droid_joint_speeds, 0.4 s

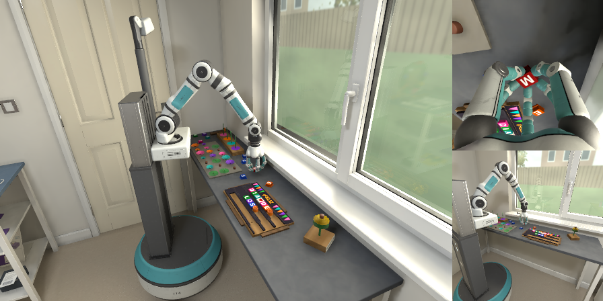R joints 11 34 112 0 33 36, 539 -93 38, 0 0 -100, 68 -73 0, 30, tips 0 -21 146, 22 -6 146, 14 20 146, -14 19 147, -22 -6 146. Torso joints 647. Base. Camera 274 -1388 776, 7 90 -42, 99 -10 -6

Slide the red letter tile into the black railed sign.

[0.45, -0.15, -0.03, 0.06, 0.15, -1.05, 0.90, 0.000, -0.002, 0.003, 0.000, 0.000, 0.000, 0.000, 0.000, 0.000, 0.000, 0.000, 0.000, 0.000, 0.000, 0.000, 0.000, 0.000, 0.000, 0.000]
